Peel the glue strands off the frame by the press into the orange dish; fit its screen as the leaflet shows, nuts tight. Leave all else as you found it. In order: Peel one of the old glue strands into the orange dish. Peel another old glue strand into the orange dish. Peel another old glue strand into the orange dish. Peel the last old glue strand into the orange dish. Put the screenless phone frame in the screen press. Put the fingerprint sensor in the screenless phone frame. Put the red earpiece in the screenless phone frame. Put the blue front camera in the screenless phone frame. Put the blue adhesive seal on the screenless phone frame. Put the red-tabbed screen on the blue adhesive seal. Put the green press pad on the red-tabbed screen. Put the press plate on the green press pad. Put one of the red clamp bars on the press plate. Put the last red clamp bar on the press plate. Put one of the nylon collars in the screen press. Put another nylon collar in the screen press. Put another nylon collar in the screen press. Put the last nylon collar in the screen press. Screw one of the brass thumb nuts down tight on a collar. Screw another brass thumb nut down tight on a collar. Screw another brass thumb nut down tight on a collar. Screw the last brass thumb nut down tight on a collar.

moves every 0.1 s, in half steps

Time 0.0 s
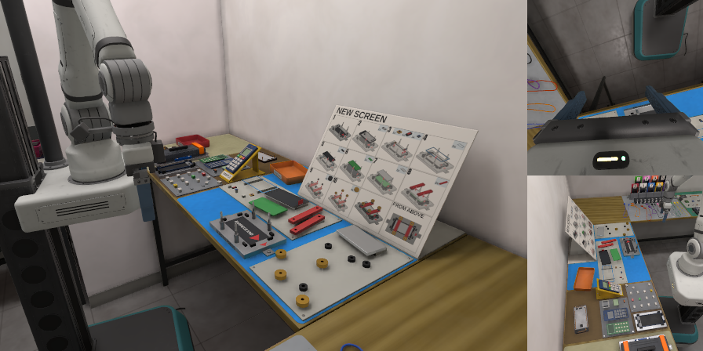C521 R442571400500600500465500594110e399454458

hold
B503500506
B510500521
B519501542
R505500505 B525501561
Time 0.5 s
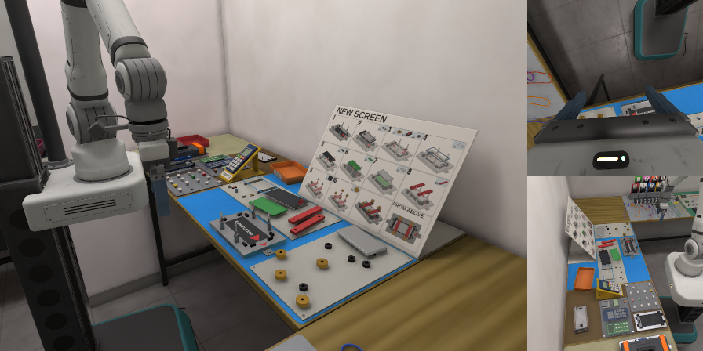C521 R450571406500600500461500592110e403454461

R504500503 B528501572
B526501574
B520501566
B510500548
hold
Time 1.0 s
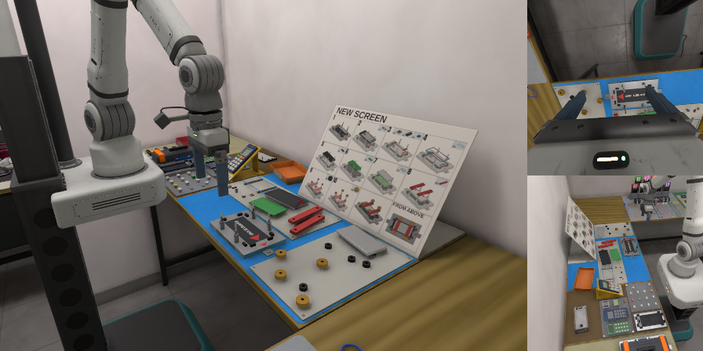C521 R470571423500600500448500585110e416454472

hold
R498500500
hold
hold
hold
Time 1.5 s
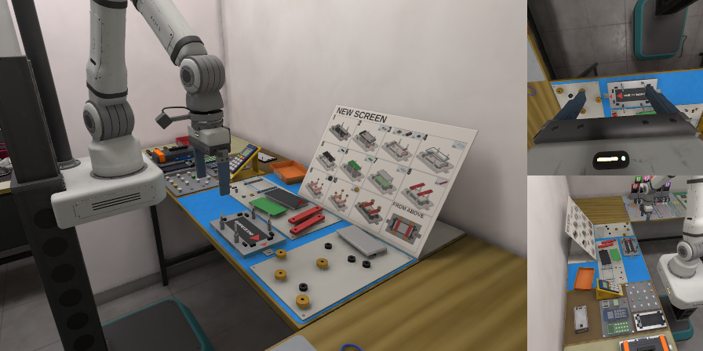C521 R470571424500600500447500585110e416454472

hold
R504502523500500500460 B500500500
R507504548500500500460
R511508582500500500460
R513510600500498500460
R514512615500498500460
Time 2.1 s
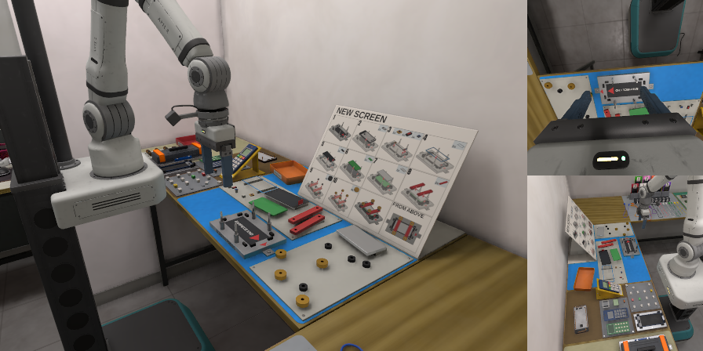C521 R472573438500600500447501585086e415452478

R516512617500498500460
R516512619502500500460
R518512618502500500460
R518512618502498500460
R518514620502498500468
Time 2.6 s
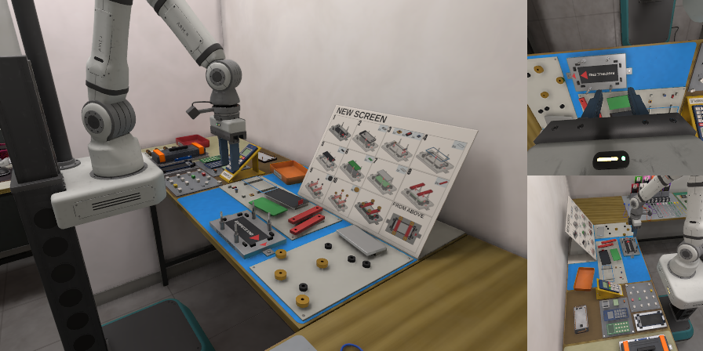C521 R477576467500600499446500584041e415451488

R516514619
R518514618
R518512618500498498500
R518512620
R516512619
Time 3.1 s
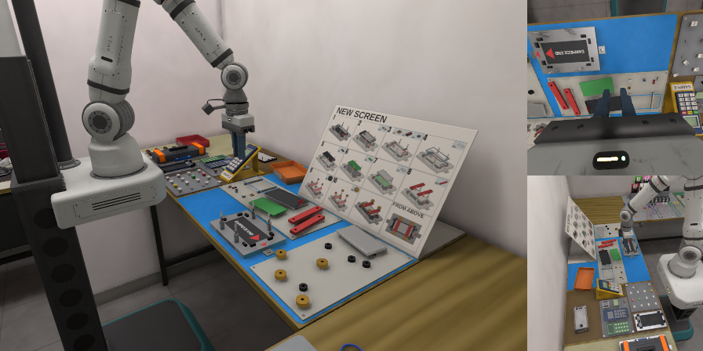C521 R481579497500600499445501583018e419451498

R518514620502498500500
R520514618
R520512620
R518512620
R518512620
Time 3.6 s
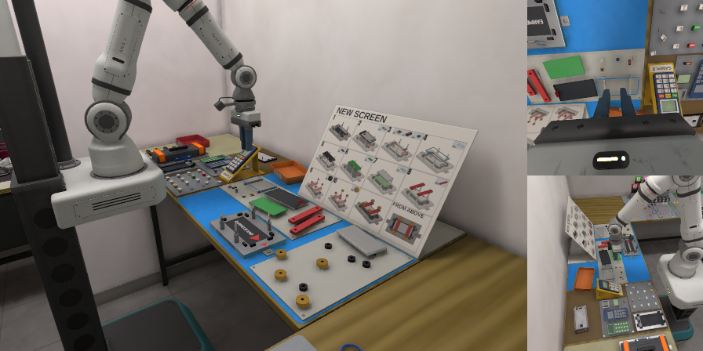C521 R485582526500600499444501583018e426455509

R518514618502498500500
R520514620
R520514620
R518512620
R518512620502498500500
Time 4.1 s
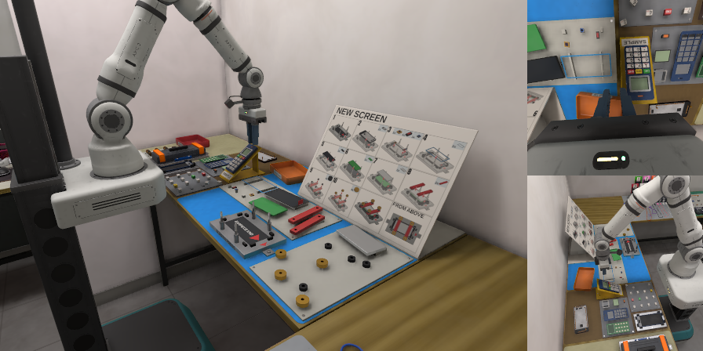C521 R490586556500600500443500582018e433461524

R518512618
R520514618
R518514618500498500500
R518516620
R516522615
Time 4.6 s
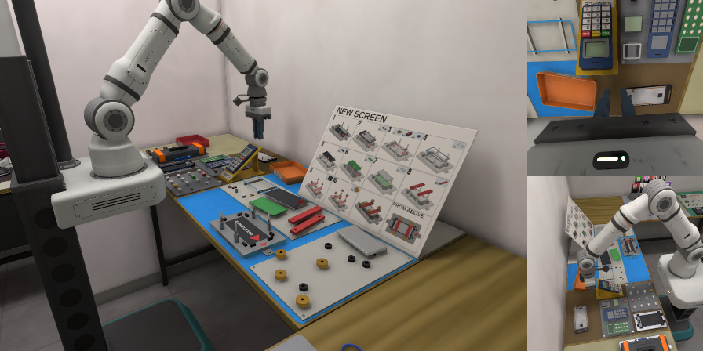C521 R495589586500600499442500581018e439472540

R514542594
R509560567
R505564536
R501552515
R500528502
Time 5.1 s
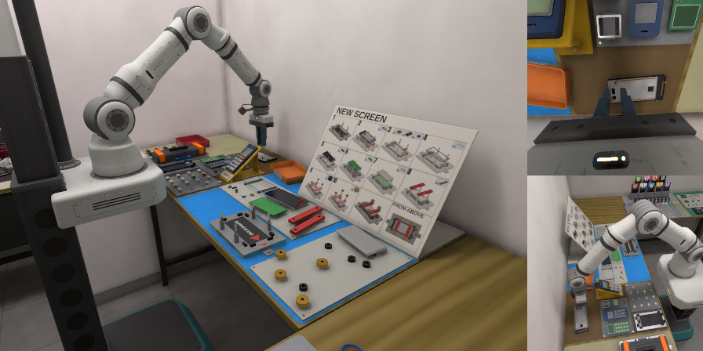C521 R497602601499600499442500581018e445484552

hold
hold
hold
hold
R502516500
R504532503
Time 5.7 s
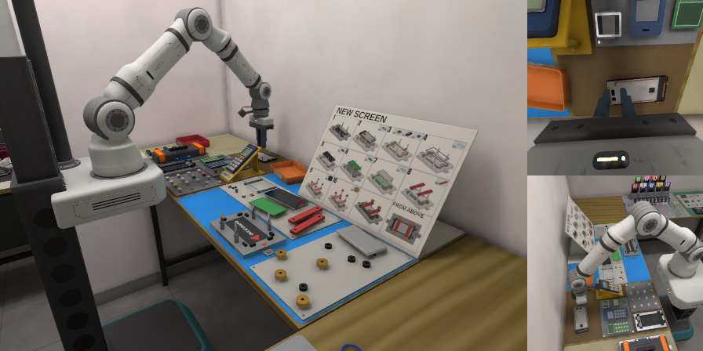C521 R497604601500600500442500581018e445485552

R504548503500500498500
R502552502
R498546500
R498536500
R500520500
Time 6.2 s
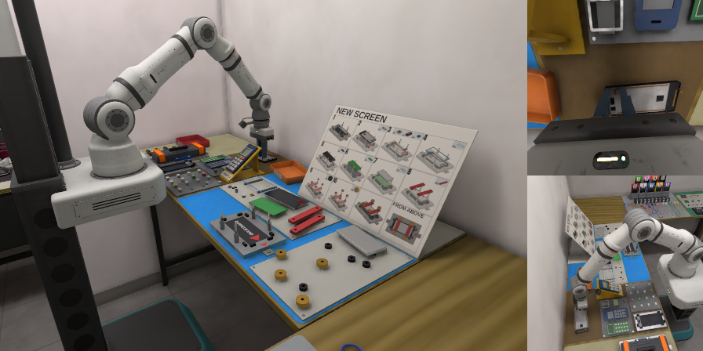C521 R497615601501600500442500581018e448492555

hold
hold
R500498500
hold
R500498500500500500482
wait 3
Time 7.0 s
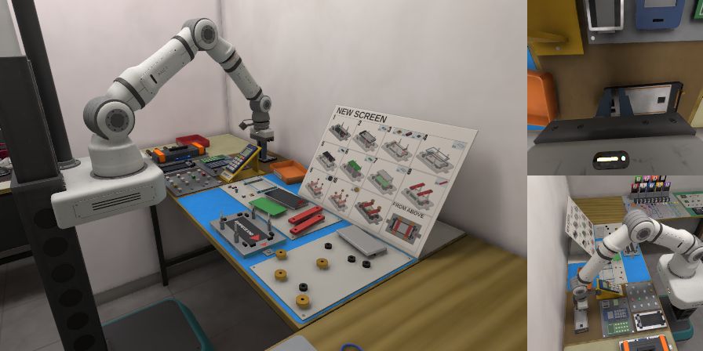C521 R497616601501600500442500581008e449492556

hold
hold
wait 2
R500480500
R500458498
R504436489
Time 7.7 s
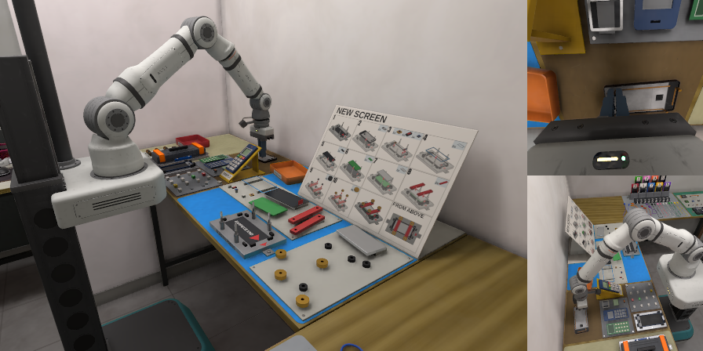C521 R497612601501600500442500581004e448490555

R513430474
R526442448500506502500
R539462424500512502500
R546486407500516500500
R551500404500516500500
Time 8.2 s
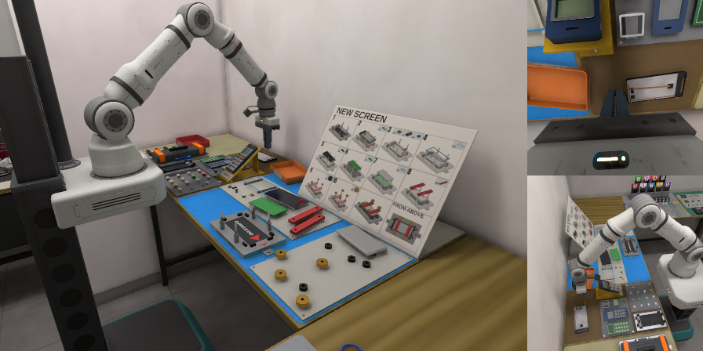C521 R504601587500600501447500585004e448481544

R550510402498516500500
R552510402498514500500
R552510402500514500500
R552510402500514500500
R549512406500516500500
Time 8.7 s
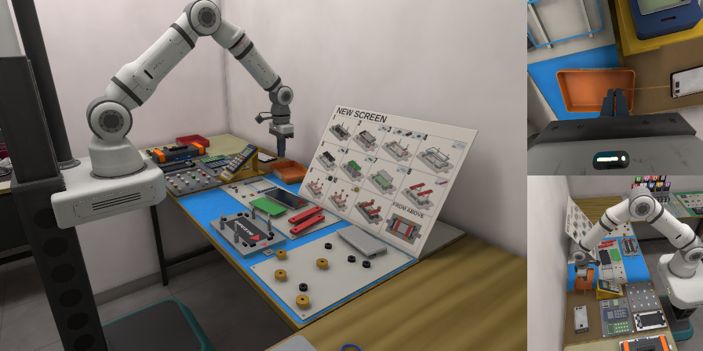C521 R517603563500600501459499591004e456481532

R545514415498514500500
R533516437498510498500
R520518459
R508512481500502500500
hold
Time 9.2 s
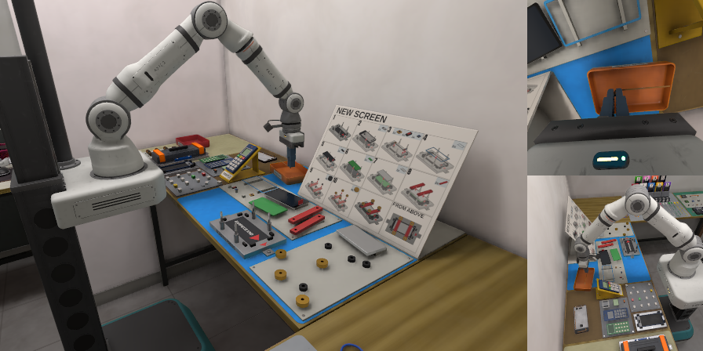C521 R524607548500600500466500594004e461484525

R500500500500500500500
hold
R500500500
R500506500
R498518500500498500500
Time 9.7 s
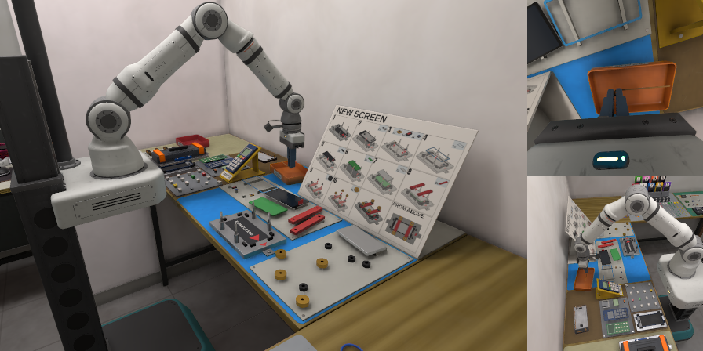C521 R524607548500600500466500594004e461484525

R496528499500496500500
R496534499
R498534500
R500530500
R500520500
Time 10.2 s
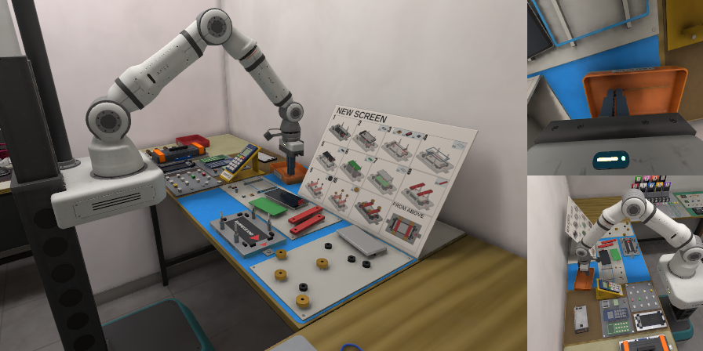C521 R524615548500600500464500593004e464488526

R500510500
hold
hold
hold
R500498500500500500511
hold
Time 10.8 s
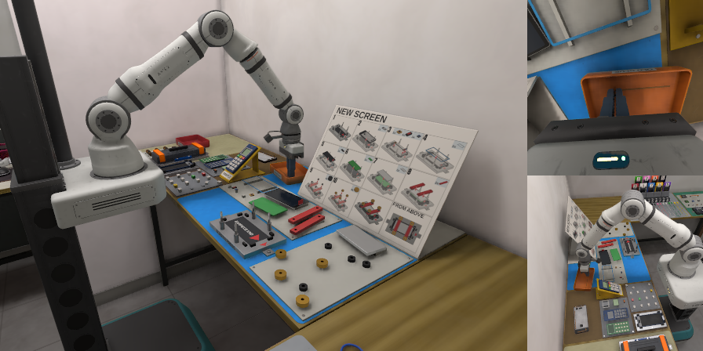C521 R524617548500600500464500593004e465489527

hold
hold
hold
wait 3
R500476500
R499454506500500500504
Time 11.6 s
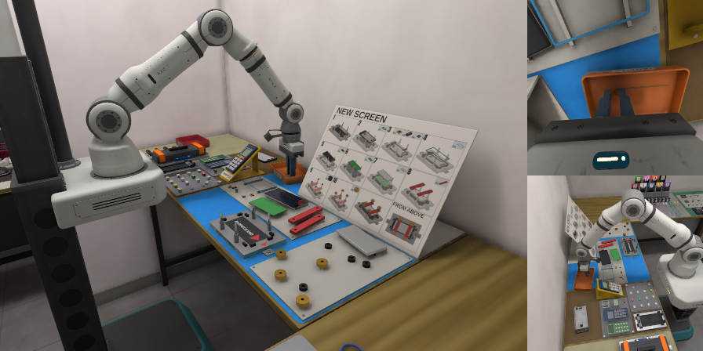C521 R524614548500600500464500593015e464489526

R493434525500498500500
R486436552500494498500
R480454584503490496500
R474480605503484494500
R471500617503484494500
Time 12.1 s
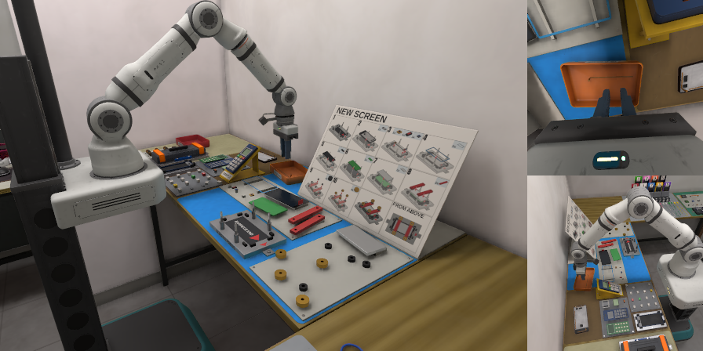C521 R519603566503600501456500590019e457482532

R471508621503484494500
R471510621503484494500
R469510618505484495500
R472510615505484495500
R473512607505484495500
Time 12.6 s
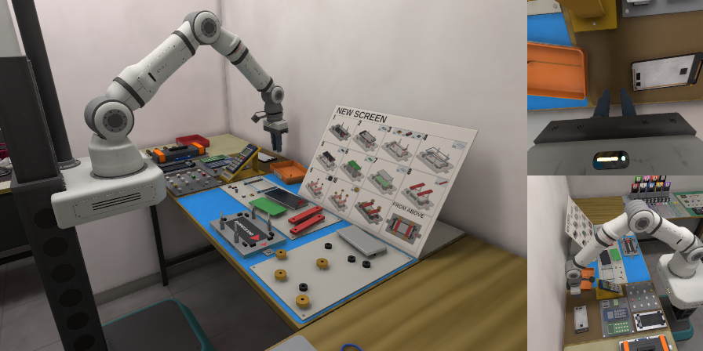C521 R512606596507600505445500583019e452488547

R480518582503488496500
R488520553
R496514522500498498500
hold
R498500500
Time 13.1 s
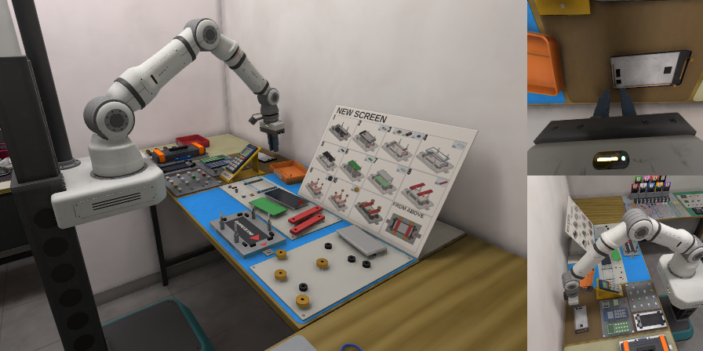C521 R510609605509599506441501581019e451492554

hold
hold
R500514500499500504500
R498528500497500507500
R500536500
R500532502
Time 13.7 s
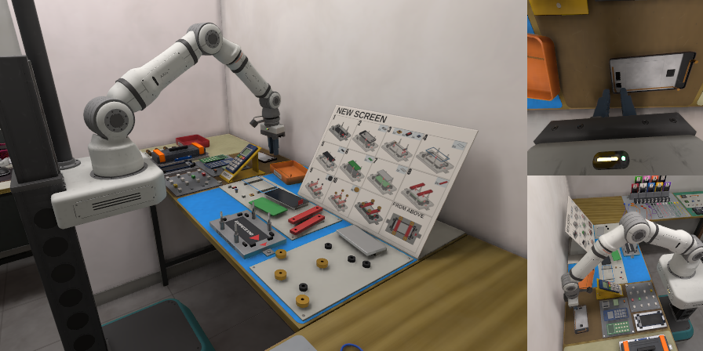C521 R510614605505600504441500581019e452496555

R498518500
hold
hold
hold
R500500500
R500500500500500500482
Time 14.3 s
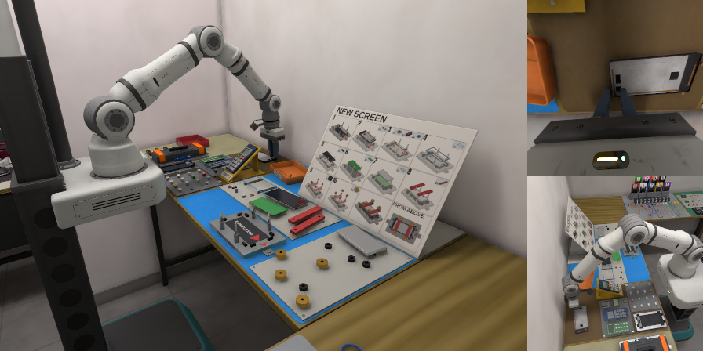C521 R510616605506600504441500581019e453498556

hold
hold
hold
hold
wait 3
R500478500
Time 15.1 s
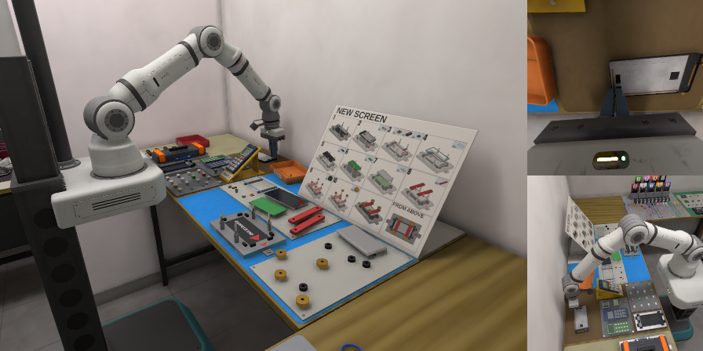C521 R510616605506600504441500581004e453498556

R500456498
R505432487
R512428468500502500500
R526442440500508500500
R535466415500514500500
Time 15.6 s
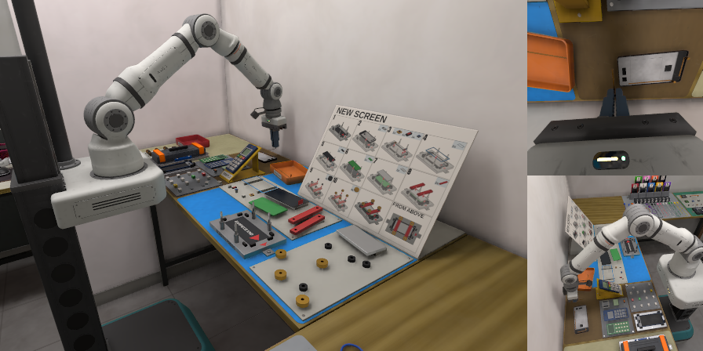C521 R512602600506600505443500582004e451488550

R540490400500516500500
R542502396500514500500
R543510394498514500500
R543510392498514500500
R543510392500514500500
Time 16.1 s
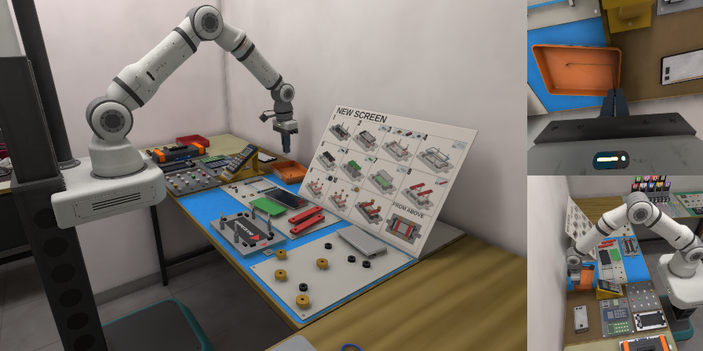C521 R523602574506600503454500589004e456485536

R543510394500514500500
R542512398500514500500
R537514405498514500500
R528518428
R517518454498504500500
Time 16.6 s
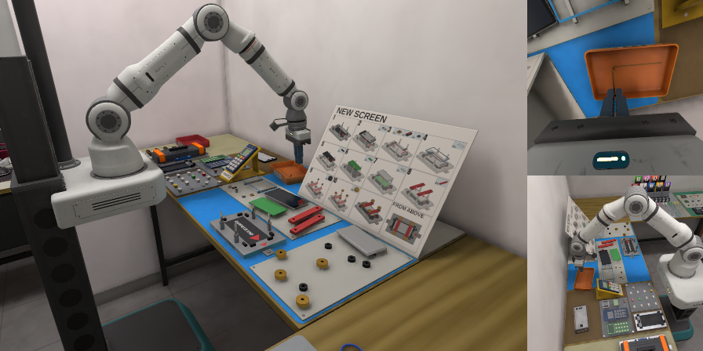C521 R532605550507600503464500593004e462485525

R508514481
hold
R500500500
hold
hold
R500512500
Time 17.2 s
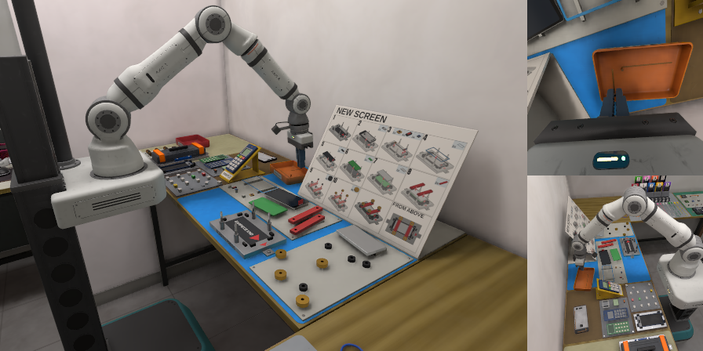C521 R533607547507600502464500593004e464486524

R500524500
R500534500
R500534500
R498530500
R498526500
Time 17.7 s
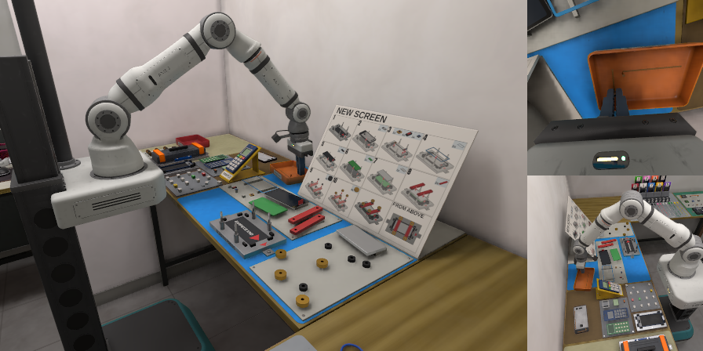C521 R533615547507600502464500593004e466491525

R500514500
R500506500
hold
hold
R500500500500500500510
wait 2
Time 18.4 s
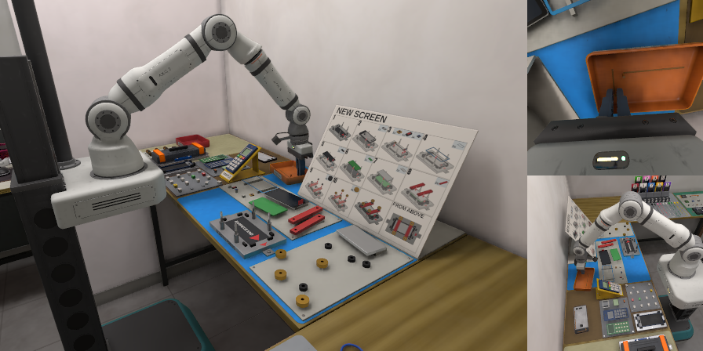C521 R533617547507600502464500593011e467492525

hold
hold
hold
R500476500
R497454504500500500505
R488434522
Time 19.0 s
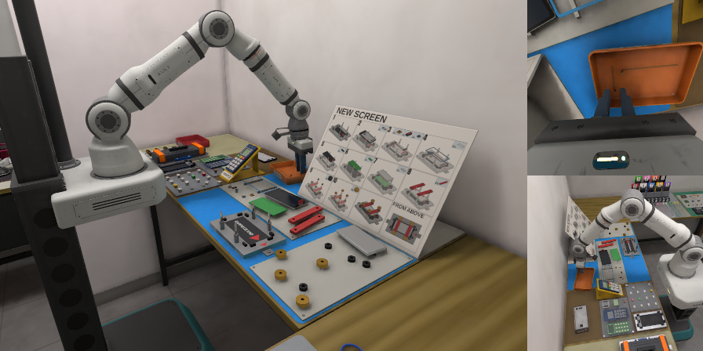C521 R533611548507600502464500593019e466489525

R477434544502498500500
R465450575502494500500
R455474593500490500500
R449494606500490498500
R449504608500490498500
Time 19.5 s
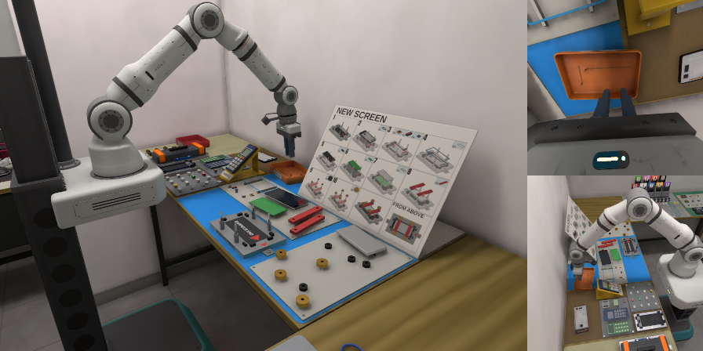C521 R523603569508600503459500591019e457483533

R449506606500490498500
R449506606500490500500
R449506608502490500500
R449506608502490500500
R449506608502490498500
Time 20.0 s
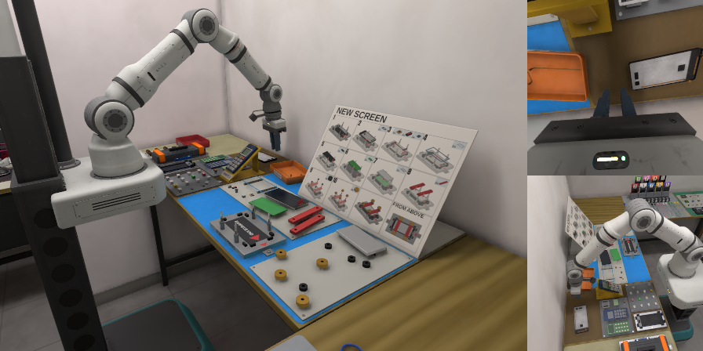C521 R511604596508600504451500587019e451486547

R449506608502490498500
R449506606502490498500
R449506606502490498500
R449508604500490498500
R455510597500490500500
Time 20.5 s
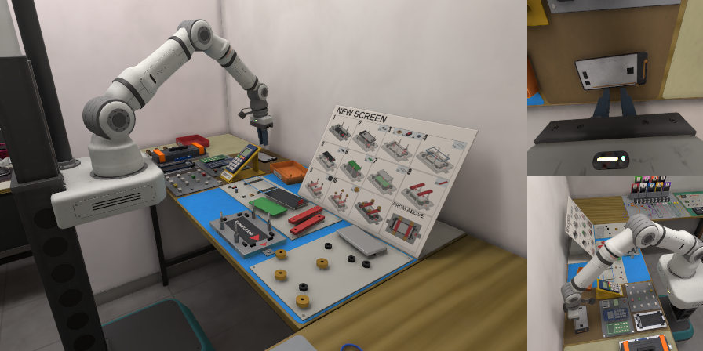C521 R498606622509599506444500583019e444492561

R466514573
R479518545502496500500
R490512520
hold
hold
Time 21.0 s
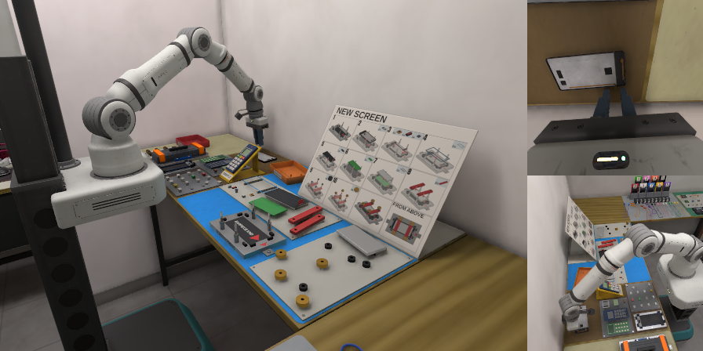C521 R494609631508599506442500581019e442498567

hold
hold
R498514500497500504500
R498530502495500505500
R498538500
R500534500
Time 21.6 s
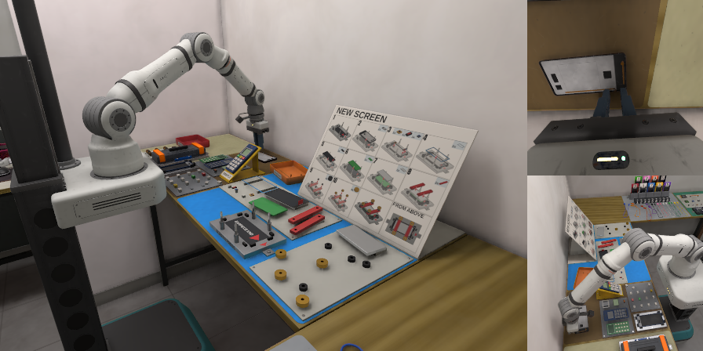C521 R494614631506600504442500581019e443502568

R498518500
hold
R500500500
hold
hold
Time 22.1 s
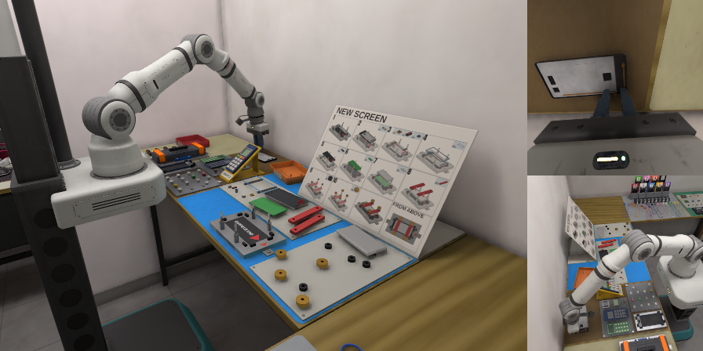C521 R494616631506600504442500581019e443503569

hold
R498498500500500500481
hold
hold
R500500500
hold
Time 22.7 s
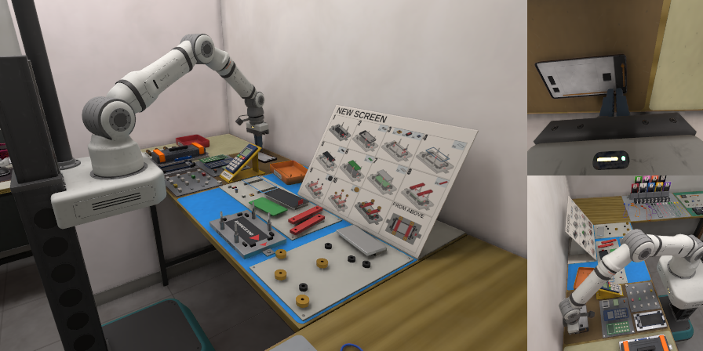C521 R494616631506600504442500581004e443503569

hold
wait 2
R500478500
R500454498
R505430485
R509426463500502500500
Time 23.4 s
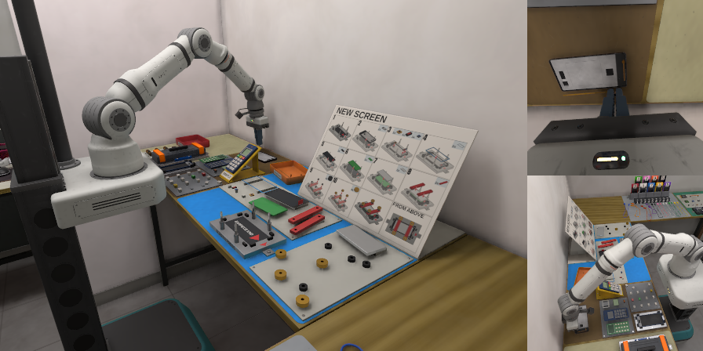C521 R494606629506600505442500581004e442498567

R519442432500508502500
R526466405500512502500
R534492388500514500500
R535504384500514500500
R533510384498514500500
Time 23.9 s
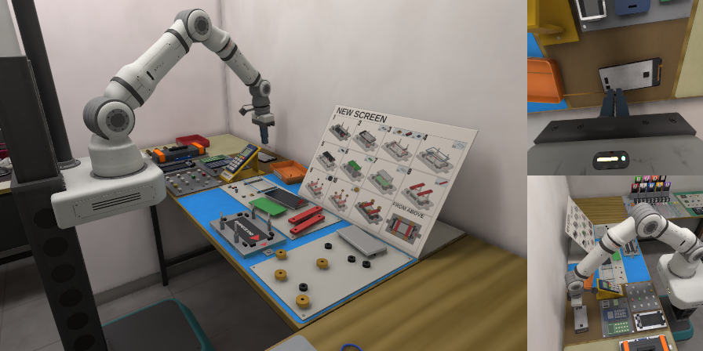C521 R501601605506600504450499587004e444486553

R533510384498514500500
R533508384498514500500
R532508386500514500500
R531510390500514500500
R530514396500514500500
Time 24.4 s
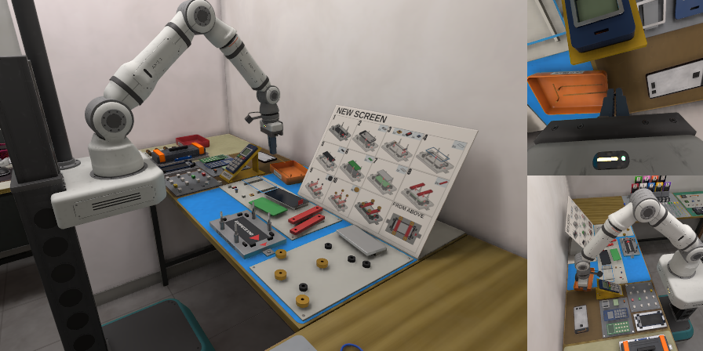C521 R509604576507600503461499592004e450480540

R523516421498510500500
R514520450
R504514478
R502506492500500500500
hold
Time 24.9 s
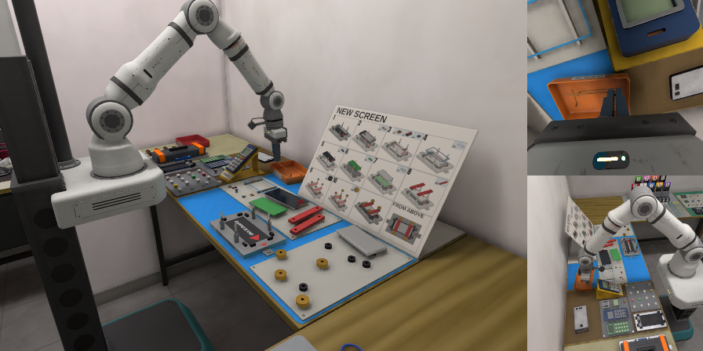C521 R512607567507600503464500593004e453480535

hold
hold
R502512502
R502524502
R502534500
R500534500
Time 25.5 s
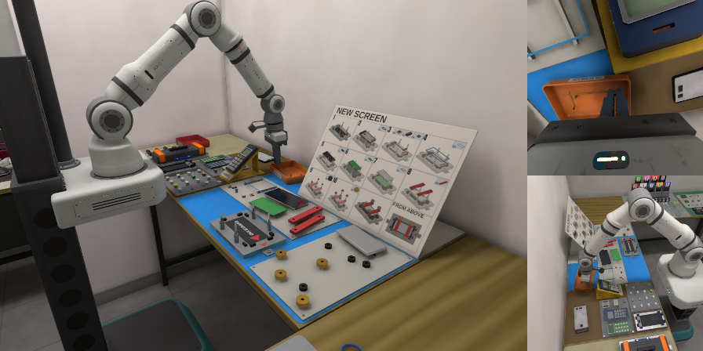C521 R512611567507600503464500593004e455482536

R500530500
R500526500
R498516500
hold
hold
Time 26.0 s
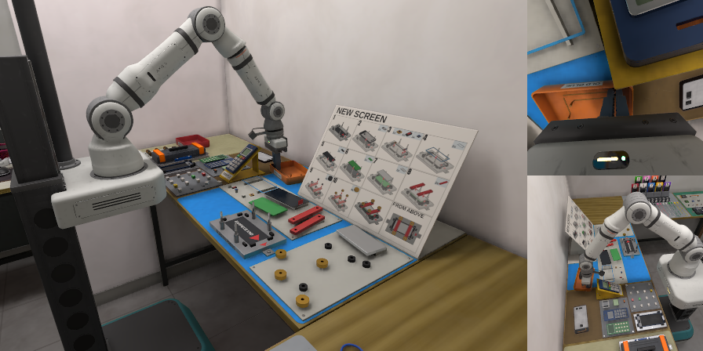C521 R512616567507600503464500593004e457486537

hold
hold
R500500500500500500511
hold
hold
hold
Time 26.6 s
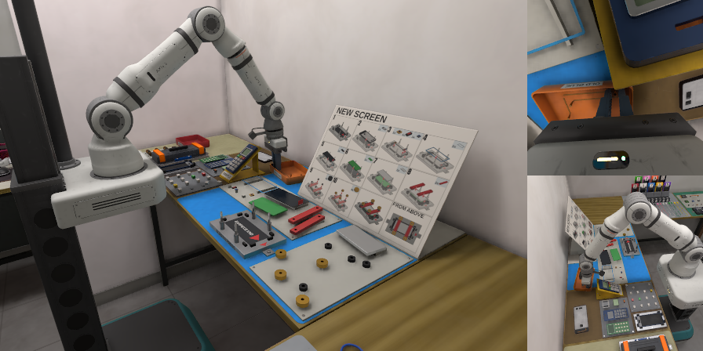C521 R512616567507600503464500593015e457486537

hold
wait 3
R500476500
R499454504500500500504
R490434520
R476436542500496502500
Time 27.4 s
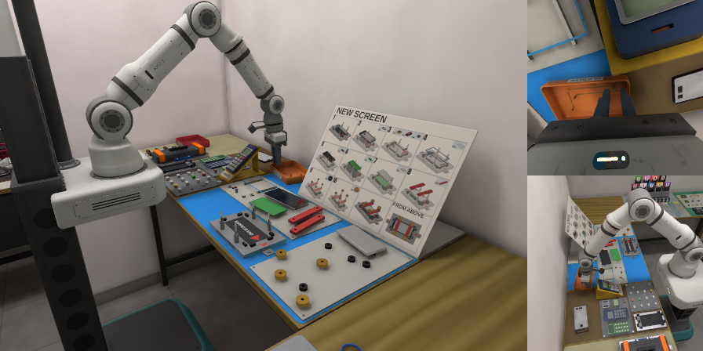C521 R511609569507600503464500593019e453481536

R462454570500492502500
R452476591497488504500
R446498602497486504500
R445506605497486504500
R443510603499486504500
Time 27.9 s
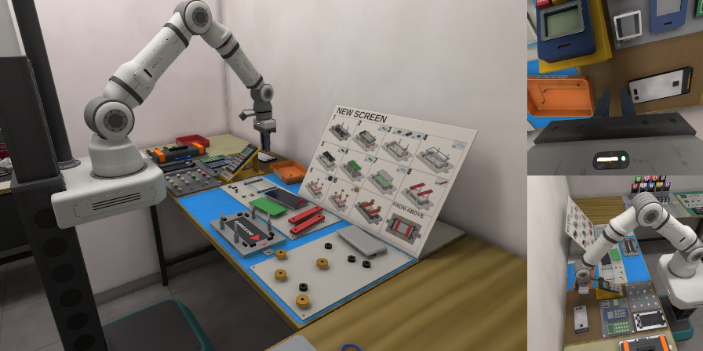C521 R500603590504600501456501590019e446481546

R445508605499486504500
R445510604499486504500
R445510604499486504500
R446510600499486504500
R452512592499488504500
